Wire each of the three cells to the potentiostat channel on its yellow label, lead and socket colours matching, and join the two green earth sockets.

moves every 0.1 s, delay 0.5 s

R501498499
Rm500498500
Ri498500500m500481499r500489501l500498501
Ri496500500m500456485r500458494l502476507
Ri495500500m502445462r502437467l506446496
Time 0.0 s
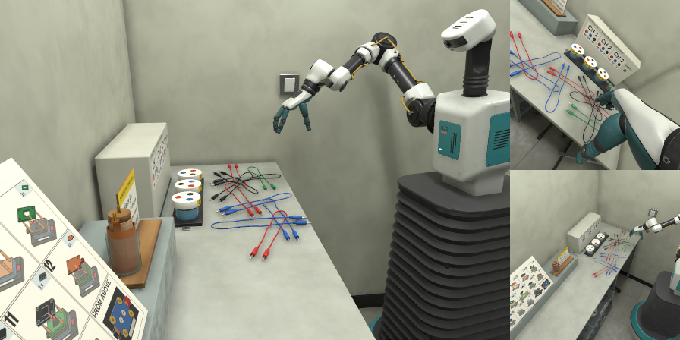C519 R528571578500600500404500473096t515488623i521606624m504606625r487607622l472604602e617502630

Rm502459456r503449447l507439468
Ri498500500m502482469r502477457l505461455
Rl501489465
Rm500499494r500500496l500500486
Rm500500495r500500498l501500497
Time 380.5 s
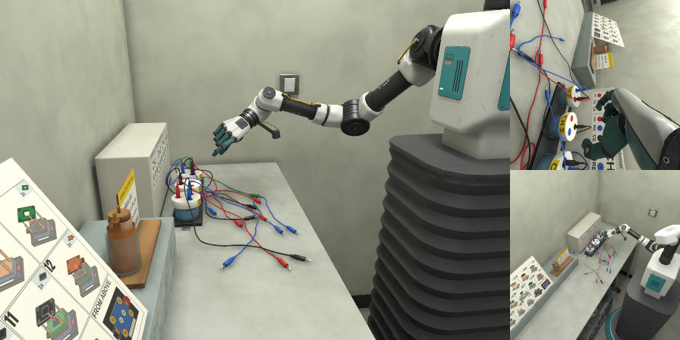C519 R463582540431572495483477404043t515507619i515587620m507544574r490540566l479539559e577557560

hold
hold
R508496494499501495500
R516492485497502489500
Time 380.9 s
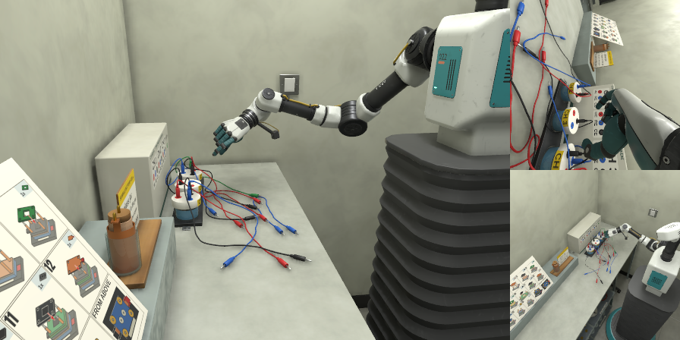C519 R463583542431572494483476404043t515507619i515587620m507544574r490540566l479539559e577558560

R528489473495502483500
R537490465494502478500
R543494460493503476500
R544498460492505475500
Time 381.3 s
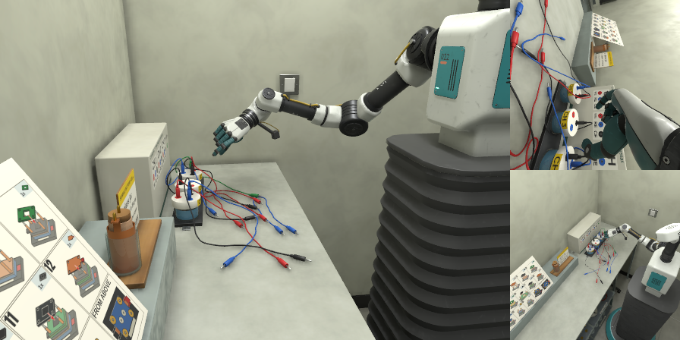C519 R463583542431572494483476404043t515507619i515587620m507544574r490540566l479539559e577557560

R544503461492507475500
R543507463492508475500
R543512464491510475500
R541516466491512475500
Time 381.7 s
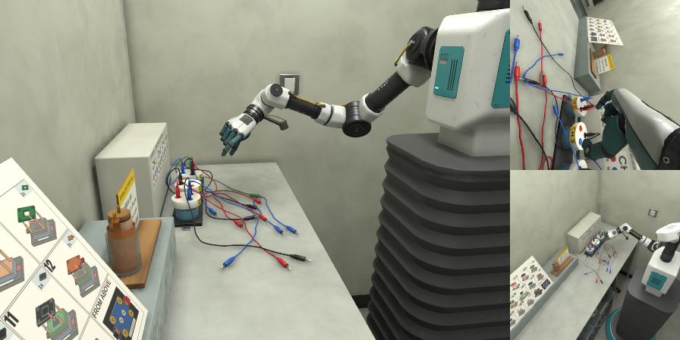C519 R474581533448585491475475406043t515507619i515587620m507544574r490540566l479539559e580559561

R539521467491514474500
R535525471491515475500
R530529476492517477500
R525535480493519478500
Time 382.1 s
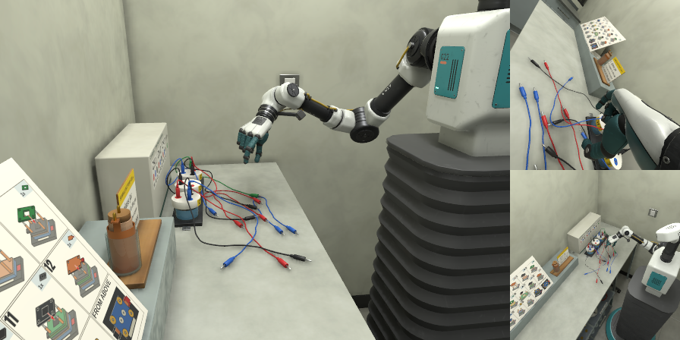C519 R493583517479597484458476412043t515507619i515587620m507544574r490540566l479539559e586564558

R516540486495517482500
R509543492497514488500
R504533496498508494500
R502520498
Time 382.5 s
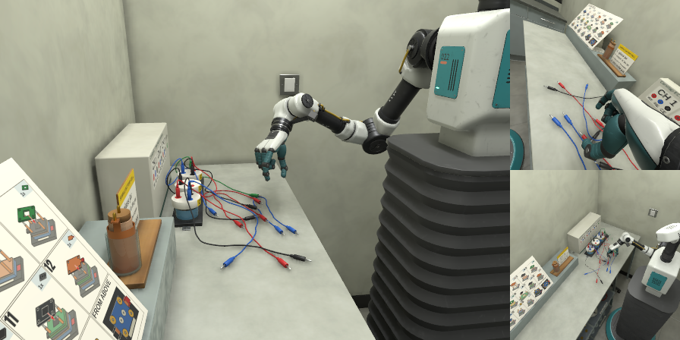C519 R510591503510596472435485425043t515507619i515587620m507544574r490540566l479539559e594572550

R500508499
R500502500501500500500
hold
hold
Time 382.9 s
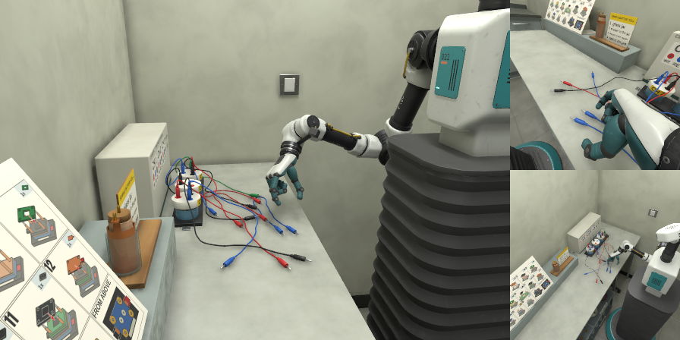C519 R519609497526588459416500446043t515507619i515587620m507544574r490540566l479539559e604579538

hold
hold
hold
R499499499
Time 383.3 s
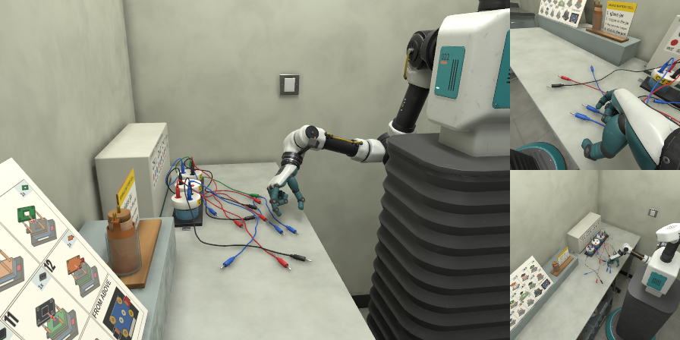C519 R519613497526587459416500447043t515507619i515587620m507544574r490540566l479539559e605579537

hold
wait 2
R505504493
R509509487
R511511484500501500500
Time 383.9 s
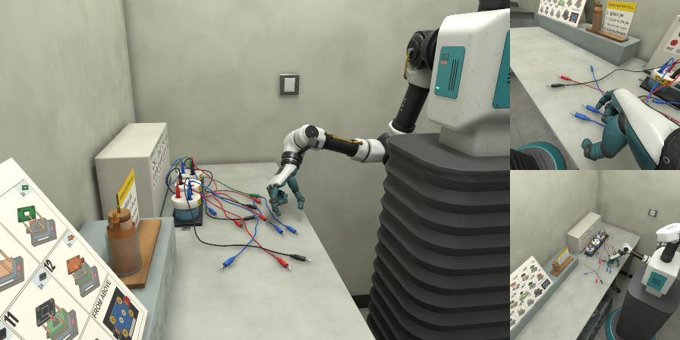C519 R518613497526587459416500446043t515507619i515587620m507544574r490540566l479539559e604579537

R510511486
R508512489
R506513493
R503511496
R500508498
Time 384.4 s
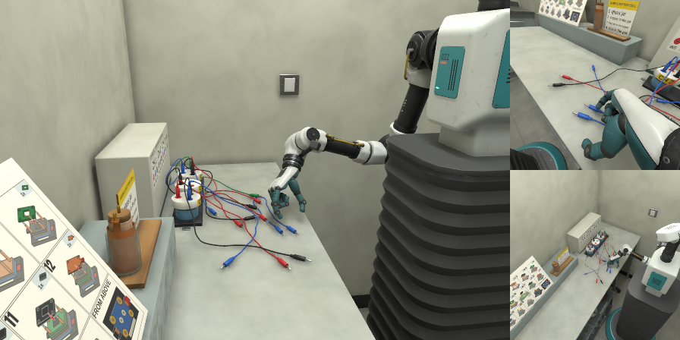C519 R520615494526587459416500446043t515507619i515587620m507544574r490540566l479539559e606581534

R495503496
R491500493
R489500491
R489500492t499502497i500497495
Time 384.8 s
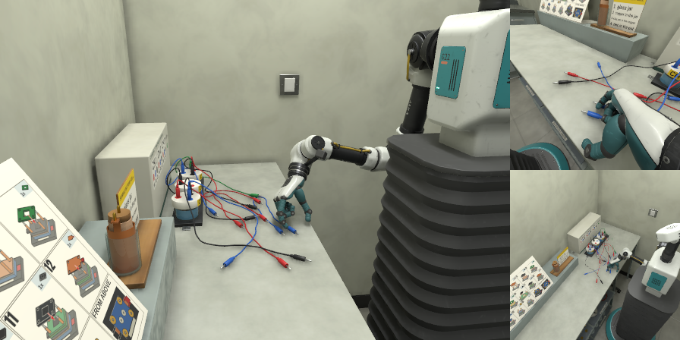C519 R524620490526587459415500447043t515507619i515587620m507544574r490540566l479539559e610582528

R492501494t500506499i500495500
R496503496t500517498i501484498m500500497r500500498l500500498
R499503497t502529494i503474494r500500497
R502506497t503535488i505467486m500500497l501500497
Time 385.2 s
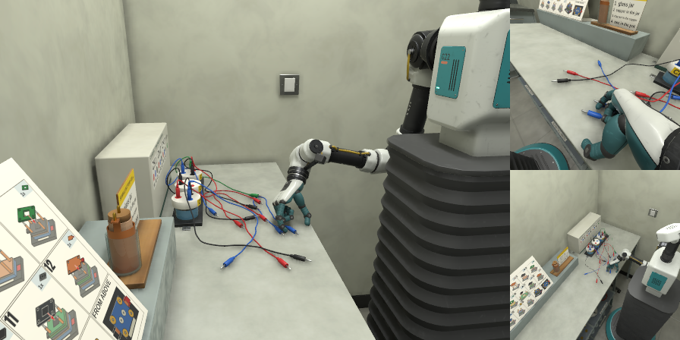C519 R522623488526587459415500447043t516506619i515586620m507544574r490540566l479539559e608583524

R502506496t502525490i503479490m500500497r500500497
R501505496t501511493i501492491m500500497
R501505497t500503495i500499494m500500499r500500499
R501505498t499506495i501492496m500500504r500500504l500500503
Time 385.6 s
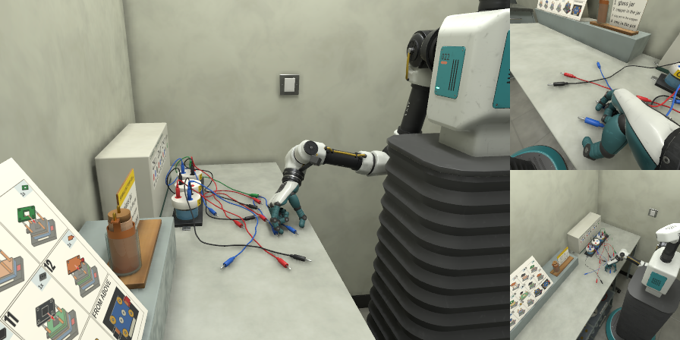C519 R519623486526587459415500447028t517517617i516575618m507544573r490540565l479539558e605583522

Rt501518489i503483492m500500503r500500502l500500502
Rt503526483i505476486m500500499r500501499l500501499
Rt504529480i506474481r500500497l500500497
Rm500500497r500500497l500500498
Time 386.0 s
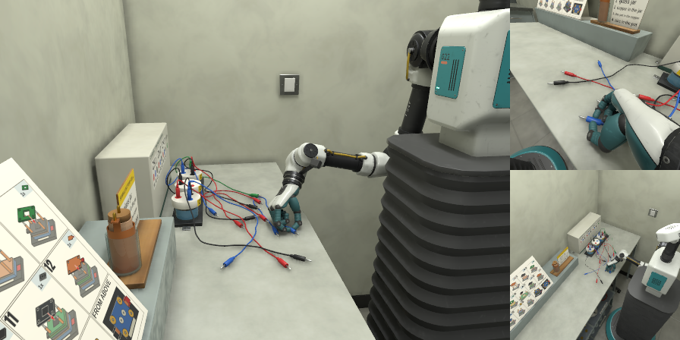C519 R519625485526587459415500447000t518537610i518557610m507544570r490540562l479539556e606584521

Rm500500497r500500497l500500498
Ri506473480m500500497l501501498
Rm500500497r500500497l501501498
Rm500500497r500501497l500501498
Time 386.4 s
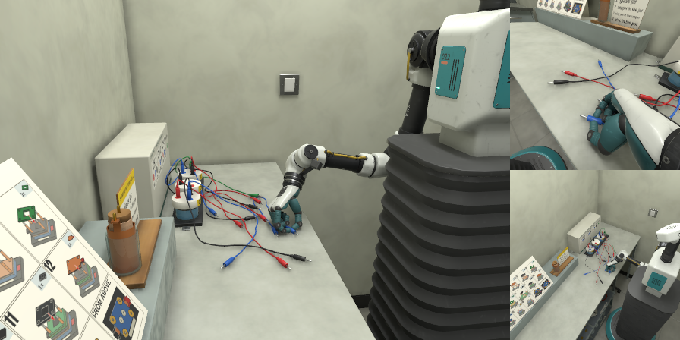C519 R519626485525587458415499447000t518538608i519557609m507544571r490541563l479540556e606584520

hold
Rm500501498l500501498
Rt503528480i506473479m500501498r499501499l500501499
R501501499
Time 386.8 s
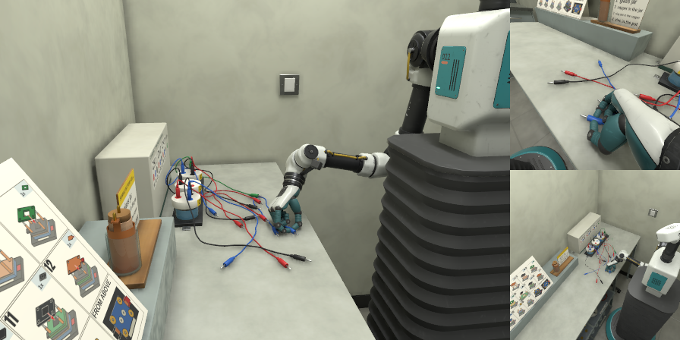C519 R519626485525587458415499447000t518538608i518558609m507544567r490540560l479540554e606584520

R501496499
R500487499t504527481r500501499
R499469501500499501500t504526482i506474480
R498454506502497503500t503522486i505477484m500501499l500500499
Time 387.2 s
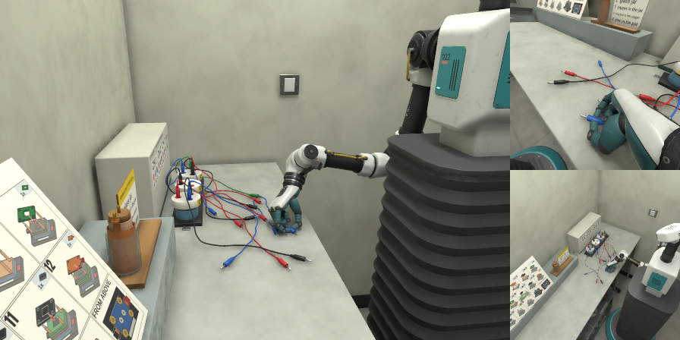C519 R519626485525587458415499447000t518538608i518558609m507544564r491541557l479541551e606584520

R497445514505493507500t502517490i504481488m500501498r500501498l500501498
R494445522508489510500t502519489i504480487m500500499r500501499l500500499
R493448529511488512500t503521486i505478484
R492451533514489512500t504524484i506476482m500500501
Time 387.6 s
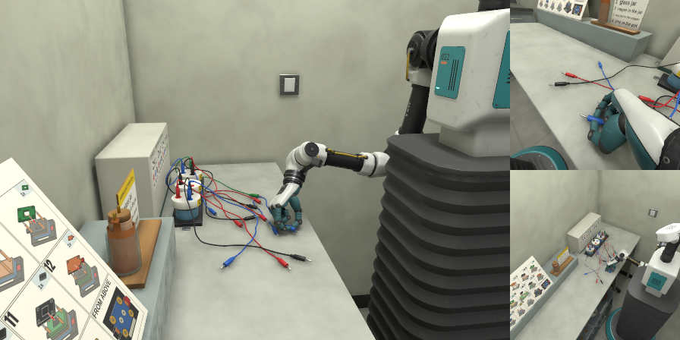C519 R519622485526587459415500447000t518539608i518558610m507545563r490542556l478542551e606584520

R491454536516490511500t504526482i506474480l500500501
R491456537517492510500t505528479i507473477r500500501
R491457537517493509500t504526481i507474479
R491456538518494508500t503522486i506477483
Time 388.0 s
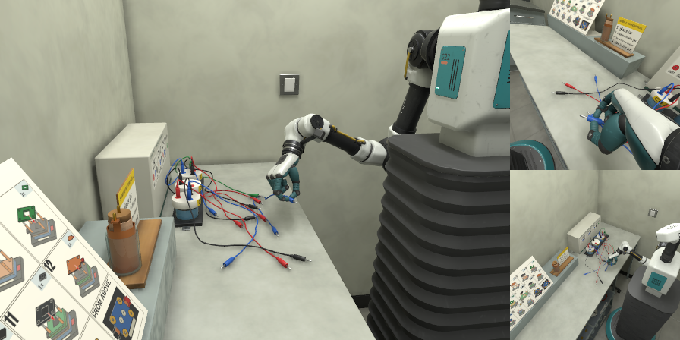C519 R517601493519593469422496438000t517538609i518558610m507545561r490543555l478542550e602582530

R491456537518496507500t502518489i505480486m500500499r499501499l501500499
R491455536517498507500t501515492i504483489
R491453533516498507500r500500499l501500500
R492450530515499508500m500500501
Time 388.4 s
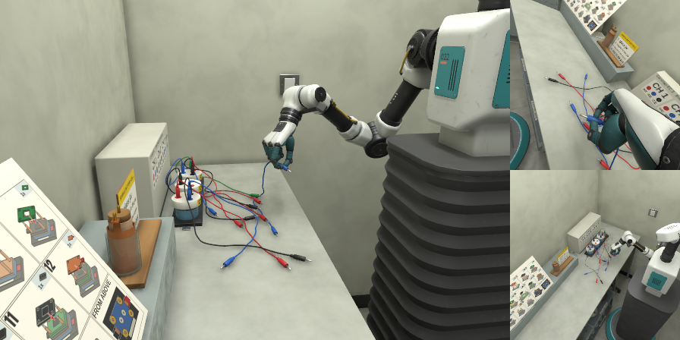C519 R513580512504600497432501427000t518538609i518558610m507546562r490543556l478542551e592570552

R493447527514500508500t502518490i504481487l500500501
R495446523512501508500t503520487i505479484
R496444518509501509500t503522485i505477482r500500501
R496443516508502510500t504525483i506475480
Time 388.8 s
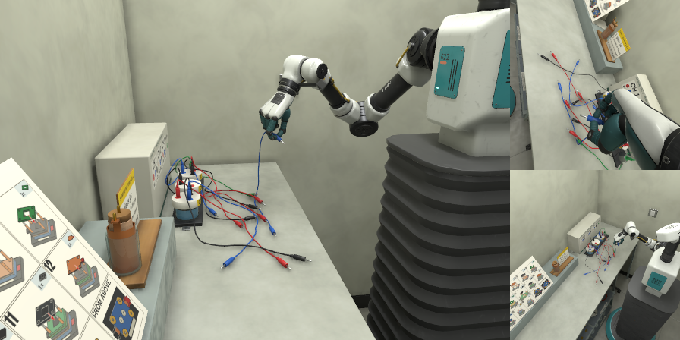C519 R509564527495598519435511425000t518538609i518557610m507546561r490544555l478542550e586559564

R496441515506503511500t504527481i506474478
R496441513504503511500t504527480i507473477
R497444511502504511500
R497450509500504510500
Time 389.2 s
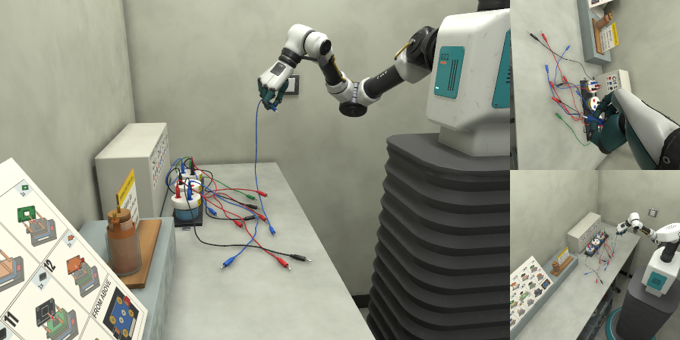C519 R506539540483591538433517428000t518538609i518557610m507546562r490543555l478542551e579540575

R497456508498503509500
R497460507498503509500
R498464507497503508500
R498469505497502507500
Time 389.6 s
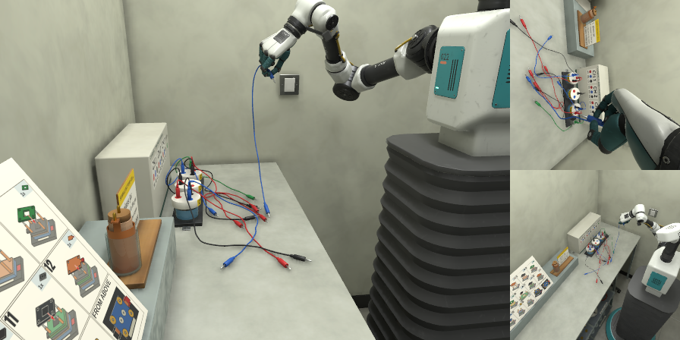C519 R504518546472585544428511432000t518538609i518558610m507546562r490543556l478542551e576530579

R498475503498501505500
R498482501498501503500
R498490499499501502500
hold
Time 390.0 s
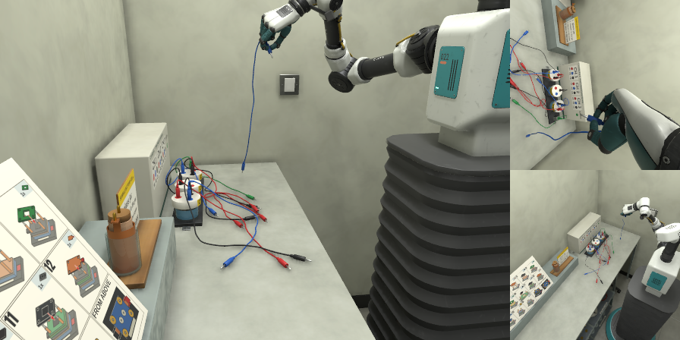C519 R503499551462582543424498436000t518538609i518558610m507546562r490543556l478542551e572522579

R500498498
hold
hold
hold
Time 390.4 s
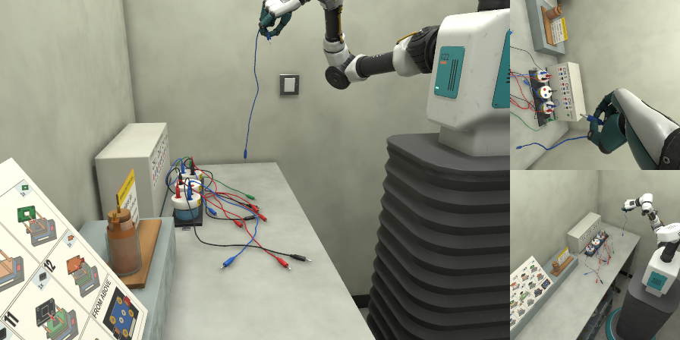C519 R502492552458581541423492437000t518538609i518558610m507546562r490543556l478542551e569520578

Rt504527481i507472476
hold
hold
R499497496
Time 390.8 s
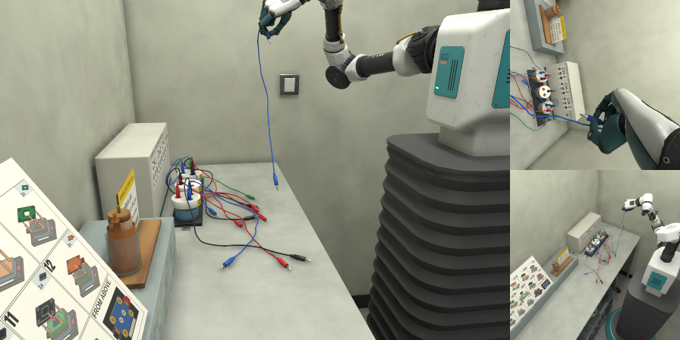C519 R502492552458581541423492437000t518538609i518558610m507546562r490543556l478542551e570520579

hold
hold
hold
hold
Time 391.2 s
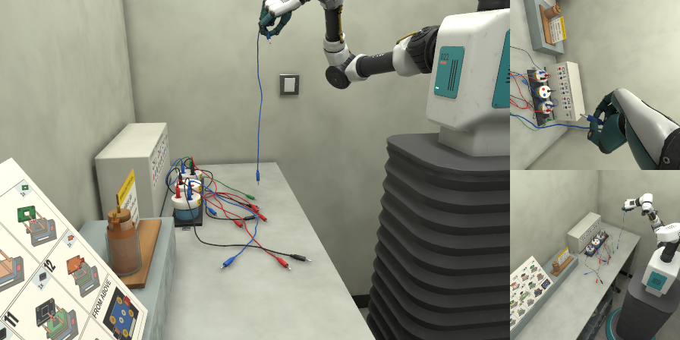C519 R502492552458581541423492437000t518539609i518558610m507546562r490543556l478542551e570520579

hold
hold
hold
hold
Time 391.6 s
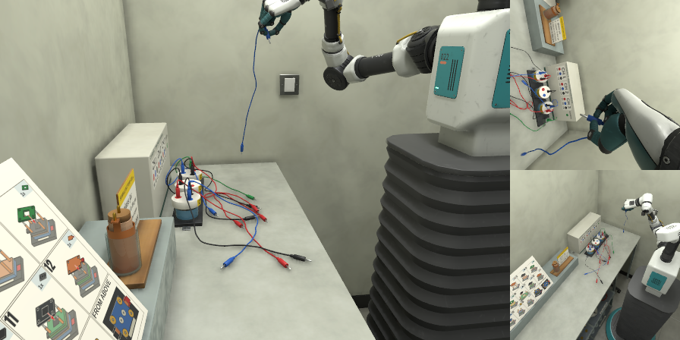C519 R502492552458581541423492437000t518539609i518558610m507546562r490543556l478542551e568521577

hold
hold
Rt504526482i507472475
hold
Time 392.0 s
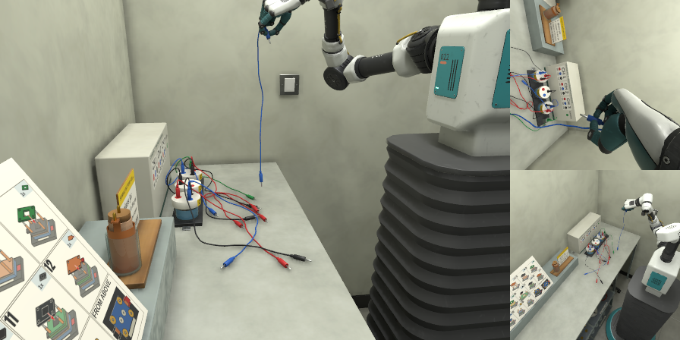C519 R502492552458581541423492437000t518539609i518558610m507546562r490543556l478542551e568521577

hold
hold
hold
hold
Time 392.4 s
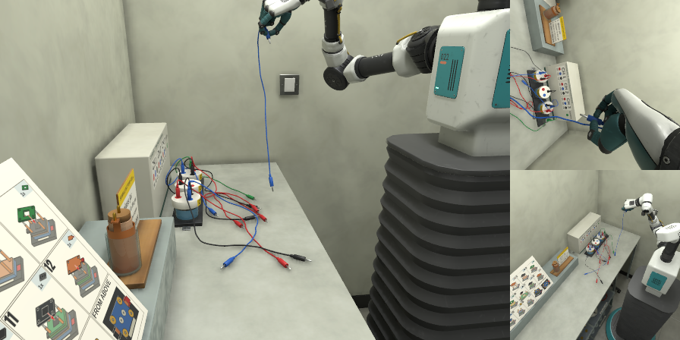C519 R502492552458581541423492437000t518538609i518558610m507546562r490543556l478542551e568521577

hold
hold
hold
hold
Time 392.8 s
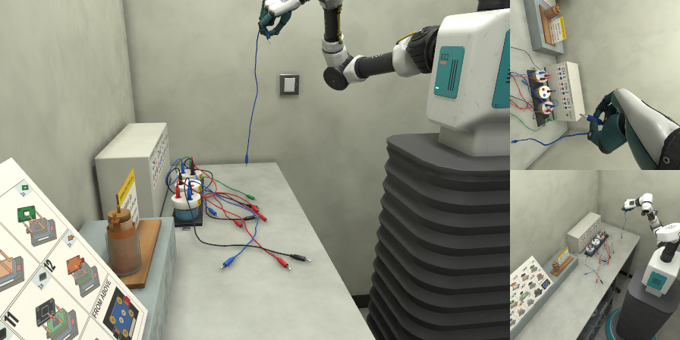C519 R502492552458581541423492437000t518538609i518558610m507546562r490543556l478542551e568521577

hold
hold
hold
hold
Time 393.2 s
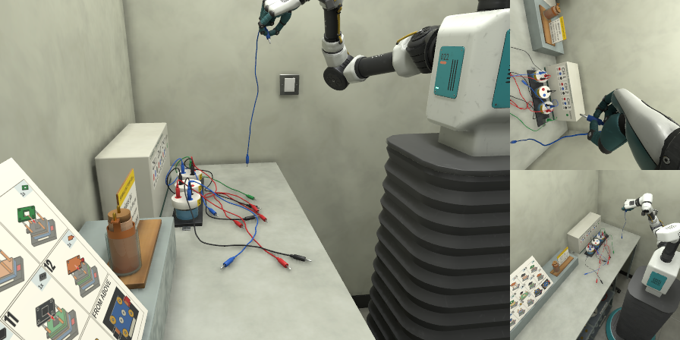C519 R502492552458581541423492437000t518538609i518558610m507546562r490543556l478542551e568521577

hold
hold
hold
hold
